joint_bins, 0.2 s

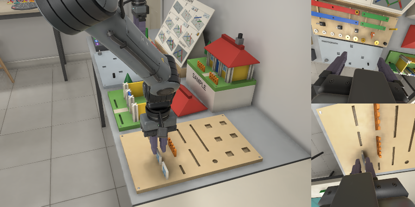R joints -14 57 -43 95 -33 -36 -5, 184 -371 52, 0 0 -100, 100 0 0, 17. L joints -22 -1 5 117 6 -94 -11, 300 280 196, 0 0 -100, 0 -100 0, 94. Torso joints 686. Base. Camera 2 -941 611, 24 80 -55, 95 -30 -1

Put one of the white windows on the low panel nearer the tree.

129 127 128 126 128 128 127 46 128 128 128 128 128 128 128 255 128 128 128 128
